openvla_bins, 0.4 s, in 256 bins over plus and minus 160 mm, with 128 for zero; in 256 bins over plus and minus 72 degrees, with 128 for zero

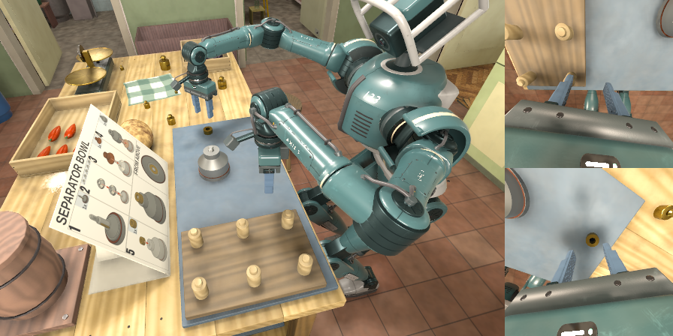R -174 -203 1028, 3 73 69, -81 -39 44, 51. L 40 28 712, 3 73 68, 0 -68 73, 57. Base. Camera 676, -3 -72 -69

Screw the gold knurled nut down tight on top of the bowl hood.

126 144 159 127 113 115 119 128 128 128 128 128 128 132 128 128 128
